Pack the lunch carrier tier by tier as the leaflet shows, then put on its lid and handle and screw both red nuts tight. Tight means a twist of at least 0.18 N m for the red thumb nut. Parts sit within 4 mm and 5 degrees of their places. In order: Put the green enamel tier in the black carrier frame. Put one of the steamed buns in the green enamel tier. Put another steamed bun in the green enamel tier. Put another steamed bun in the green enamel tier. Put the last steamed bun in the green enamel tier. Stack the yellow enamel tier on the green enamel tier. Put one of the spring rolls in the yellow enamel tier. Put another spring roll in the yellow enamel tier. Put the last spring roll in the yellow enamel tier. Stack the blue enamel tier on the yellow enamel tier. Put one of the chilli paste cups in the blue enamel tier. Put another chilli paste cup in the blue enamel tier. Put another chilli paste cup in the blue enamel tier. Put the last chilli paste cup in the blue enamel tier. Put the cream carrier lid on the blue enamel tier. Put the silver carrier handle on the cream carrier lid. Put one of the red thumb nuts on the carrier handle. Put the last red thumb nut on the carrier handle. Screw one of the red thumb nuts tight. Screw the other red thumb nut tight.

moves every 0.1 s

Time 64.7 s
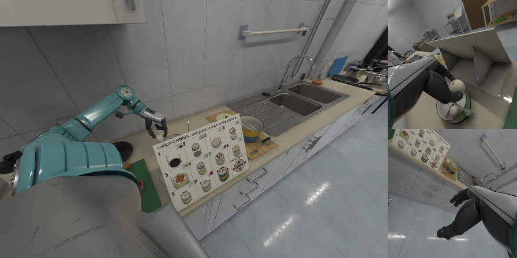C540 R643575226500600500490500599078t515500624i524593626m506593626e606540147 L466606371511597480401510498020t515479624i515431625m507457568e407568320 E549540

L534501528500502500500
L523516519501501500500
L510530509
L503539502
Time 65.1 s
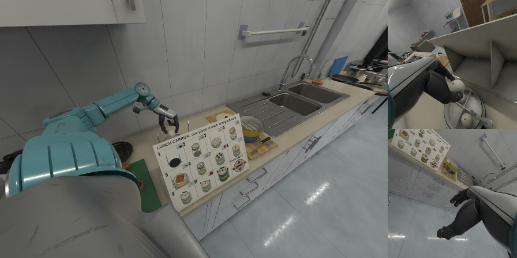C540 R643575225500600500490500599078t515500624i524593626m506593626e606540147 L475611380509598480400510500020t515479624i515431625m507457568e414562331 E549540

L500542500500500499500e507513500
L500541500
L500541500
L500541499
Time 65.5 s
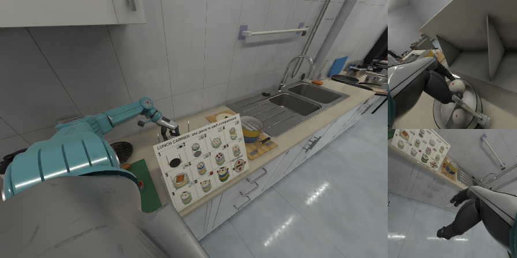C540 R643575226500600500490500599078t515500624i524593626m506593626e606540147 L476628380510597480401510500020t515479624i515431625m507457568e418569331 E549540

L500540500
L500537500
L501531500
L501521500
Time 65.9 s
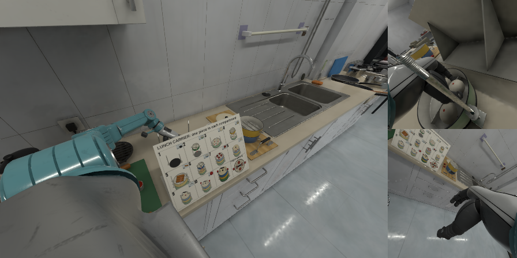C540 R643575226500600500490500599078t515500624i524593626m506593626e606540147 L476644380510597480401511500020t515479624i515431625m507457568e424578330 E549540

L500509500
L500502500
hold
hold
L499502500
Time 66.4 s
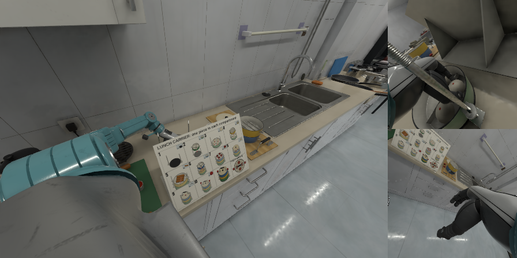C540 R643575226500600500490500599078t515500624i524593626m506593626e606540147 L476646380510597480401510500020t515479624i515431625m507457568e426579330 E549540

L499504500m500500499
Lt500499500i500501500m500500499
Lt500501500i500499500m500500501
L500501500t500502500i500498500m500500501
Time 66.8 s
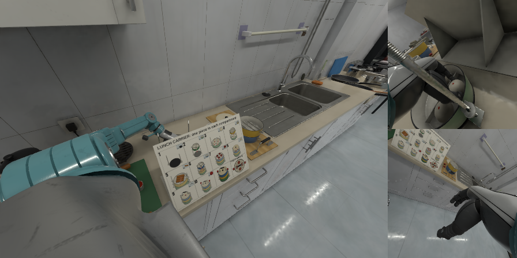C540 R643575226500600500490500599078t515500624i524593626m506593626e606540147 L476647380510597480401511500021t515480624i515430625m507457568e426580330 E549540

Lt500502500i500498500
Lt500503500i500497500
Lt500504500i500494500m500500501
Lt500504500m500500503
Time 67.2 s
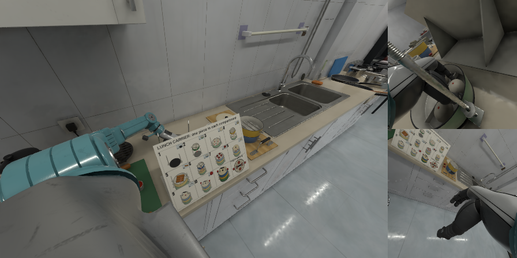C540 R643575226500600500490500599078t515500624i524593626m506593626e606540147 L476647380510597480401510500027t515484624i515426625m507457569e426580330 E549540

Lt500502500m500500504
Lt500499500i500496500m499500504
L500498501i500496500
L500487501i500495500m500500502
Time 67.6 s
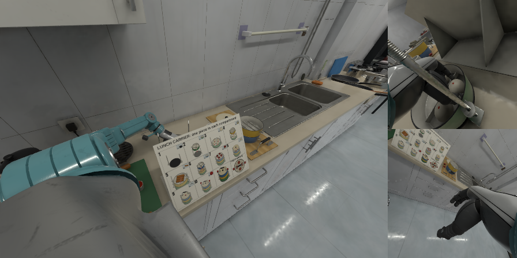C540 R643575226500600500490500599078t515500624i524593626m506593626e606540147 L476646380510597480401511500028t515484624i515424625m506457573e426580330 E549540

L500474500m500500501
L500459500i500499500e480475502
L500449500i500501500
L500443500i500502500
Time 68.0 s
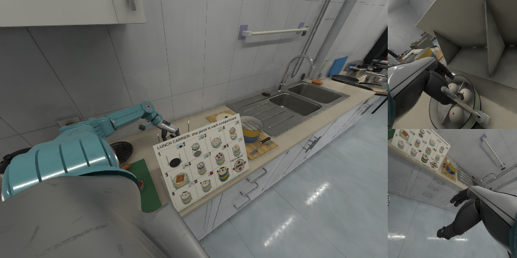C540 R643575225500600500490500599078t515500624i524593626m506593626e606540147 L476628380510598481401510500029t515483624i515421625m506457574e419571330 E549540

L500442499
L500441499
L499445497500500500500t500504500i500497500
L491463486502500501500t500506500i500495500
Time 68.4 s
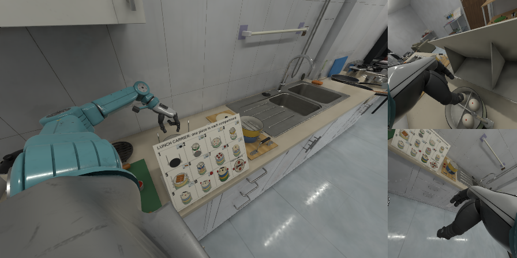C540 R643575225500600500490500599078t515500624i524593626m506593626e606540147 L475605379510598481401510500031t515485624i515421625m506457574e413561330 E549540

L480485473505500503500i500495500
L471506463508500504500
L467519459509500504500
L467527458509499505500e479526442
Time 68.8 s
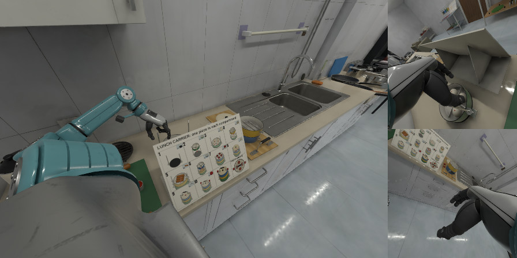C540 R643575225500600500490500599078t515500624i524593626m506593626e606540147 L463608364505600493400505500037t515489624i515417625m506457574e404572313 E549540

L468528458509499505500e482519439
L469527457509500505500e486515437
L469527457509500505500e491511435
L468528458509500505500e497510433
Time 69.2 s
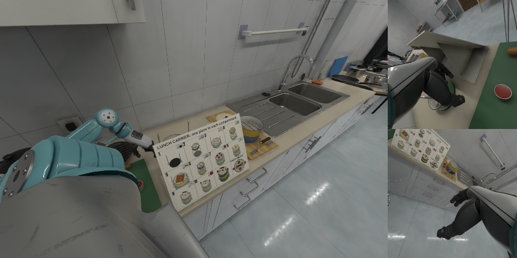C540 R643575225500600500490500599078t515500624i524593626m506593626e606540147 L449620347498600507400498499037t515489624i515417625m506457574e398578287 E549540

L468527458509500504500e509516430
L468527458509500504500e518516430
L469527458509500505500e523511432
L470527459509499505500
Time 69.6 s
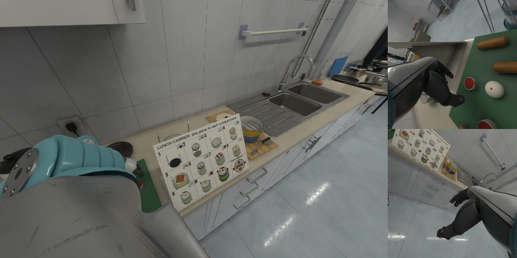C540 R643575225500600500490500599078t515500624i524593626m506593626e606540147 L436631331492597521400492498037t515489624i515417625m506457574e404584258 E549540

L472525462508499504500
L478520470506500504500
L485514479504500503500
L492507489
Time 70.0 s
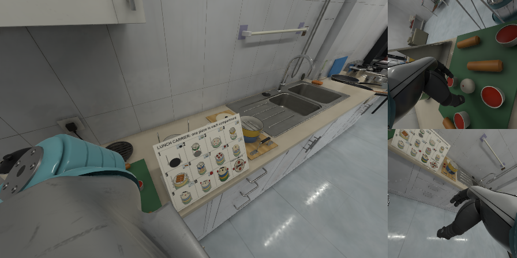C540 R643575225500600500490500599078t515500624i524593626m506593626e606540147 L427638320487595529401488497037t515489624i515417625m506457574e411582240 E549540

hold
hold
hold
L500509500e499500501
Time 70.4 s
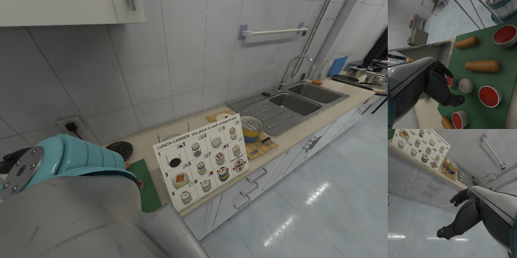C540 R643575225500600500490500599078t515500624i524593626m506593626e606540147 L427639319487595529401488497037t515489624i515417625m506457574e412581238 E549540

L500518500e500502502
L500522500
L500519501
L500511500
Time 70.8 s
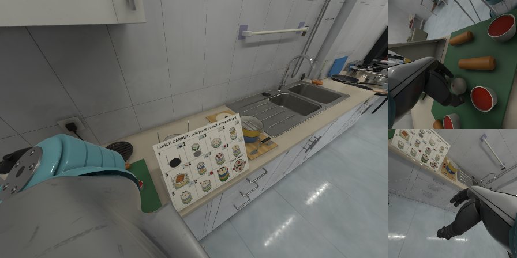C540 R643575225500600500490500599078t515500624i524593626m506593626e606540147 L427647319487595529401488497037t515489624i515417625m506457574e412583239 E549540

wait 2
L500500500t501496500i500503500
Lt501494500i500505500
Lt500494500i500505500
Lt500496500i500505500
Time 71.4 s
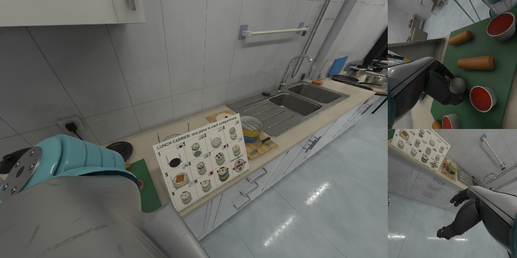C540 R643575225500600500490500599078t515500624i524593626m506593626e606540147 L427647319487595529401488497030t515484624i515421625m506457574e413584240 E549540

Lt500497500i500505500
Lt500497500i500505500
Lt500497500i500505500
Lt500497500i500505500
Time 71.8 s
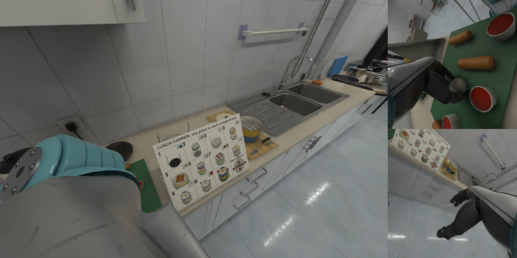C540 R643575225500600500490500599078t515500624i524593626m506593626e606540147 L427647319487595529401488497023t515481624i515427625m506457574e413584240 E549540

Lt500497500i500505500
Lt500498500i500502500
Lt500496499i500503499m500500497
Lt500494499i500505499
Lm500500497
Lm500500497
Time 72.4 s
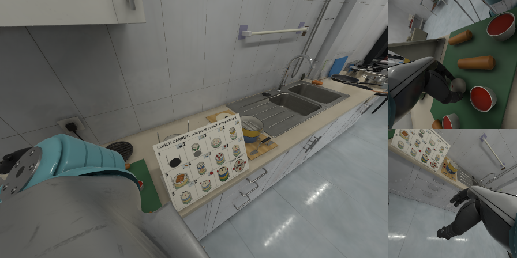C540 R643575225500600500490500599078t515500624i524593626m506593626e606540147 L427647319487595529401488497021t515479624i515429625m506457571e413584240 E549540

Lt500496500m500500497
hold
L500494500m500499498
L500483500
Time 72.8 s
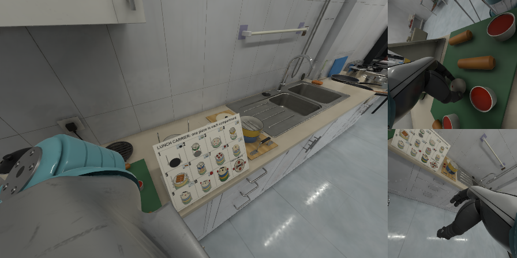C540 R643575225500600500490500599078t515500624i524593626m506593626e606540147 L427646319487595529401488497021t515479624i515430625m506456568e412583239 E549540

L500469503
L501458509t500495499i501505499
L502459522500499500500
L503468538500498500500
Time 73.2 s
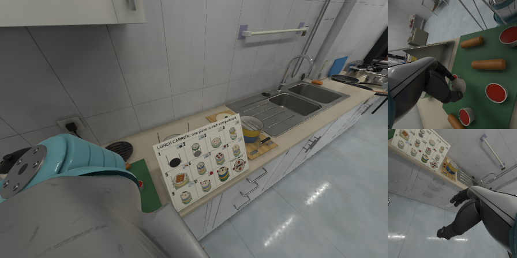C540 R643575226500600500490500599078t515500624i524593626m506593626e606540147 L427631324487595529401487496020t515478624i515430625m506456567e407578242 E549540

L504477549500498500500e481508548
L504481553500498500500e490518554
L504481553501498500500e494515555
L504481553501497500500e493505555
